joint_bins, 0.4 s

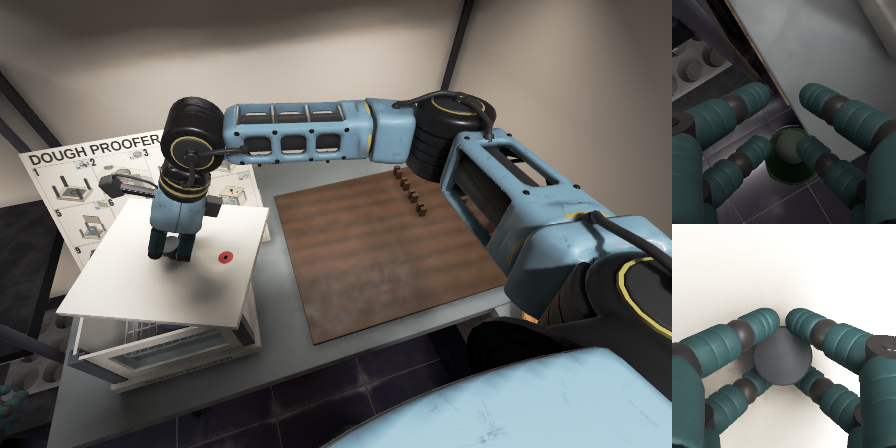R joints 80 27 -82 96 -97 66 -93, 501 40 240, 16 45 -88, 94 -33 0, 3, tips 19 -10 128, 19 9 129, -19 11 129, -19 -12 129. L joints 5 79 -28 103 -91 44 -126, 462 364 89, 36 -33 -87, -71 -70 -3, 16, tips 19 16 131, 19 -16 131, -19 -16 131, -19 16 131. Torso joints 865. Base. Head -32 52. Camera 119 -38 659, 53 -33 -79, -52 -85 0

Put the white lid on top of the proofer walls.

126 96 133 81 154 140 54 0 128 128 128 128 128 128 128 128 128 128 128 128 128 128 128 128 128 128 128 37 128 128 128 128 128 128 128 128 128 128 128 128 128 128 128 128 128 128
